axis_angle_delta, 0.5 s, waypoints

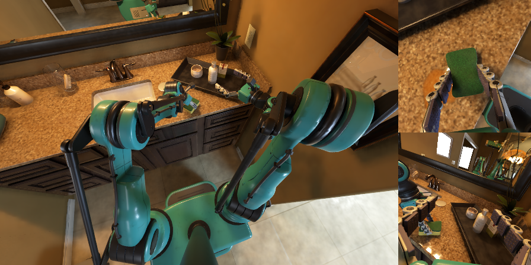R 536 -314 1153, 90 42 -7, 42 -90 6, 116. L 614 -153 926, 28 -35 -89, -77 -64 0, 54. Camera 36 -22 1662, 45 -14 -88, -31 -95 0

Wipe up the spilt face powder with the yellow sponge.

right position: 0.0 0.0 0.0; rotation: -0.62 -0.78 -0.09 0.1
left position: 5.8 4.9 -0.2; rotation: 0.74 0.58 0.35 0.2; gripper: 5.2
